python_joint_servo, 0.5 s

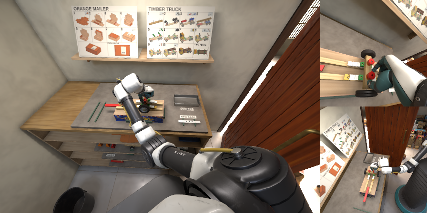R joints 38 -8 81 -38 -97 50, 570 -256 188, 0 1 -100, 53 -85 -1, 17, tips 16 24 124, 15 69 125, 7 43 74, -9 39 65, -21 39 59. Torso joints 445. Base. Head -33 46. Camera 60 -46 689, 59 -37 -72, -54 -84 0
arm.servo_j([0.659, -0.144, 1.416, -0.666, -1.686, 0.867])
arm.gripper.move(0.017)
arm.move_thumb(0.016, 0.024, 0.124)
arm.move_index(0.015, 0.069, 0.125)
arm.move_middle(0.007, 0.043, 0.074)
arm.move_ring(-0.009, 0.039, 0.065)
arm.move_little(-0.021, 0.039, 0.059)
torso.move(0.445)
base.move(0.000, 0.000, 0.000)
head.move(-0.567, 0.800)

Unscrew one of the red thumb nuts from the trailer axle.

arm.servo_j([0.740, -0.162, 1.249, -0.777, -1.791, 1.165])
arm.gripper.move(0.000)
arm.move_thumb(0.015, 0.033, 0.123)
arm.move_index(0.016, 0.060, 0.124)
arm.move_middle(0.007, 0.043, 0.073)
arm.move_ring(-0.010, 0.040, 0.065)
arm.move_little(-0.021, 0.039, 0.058)
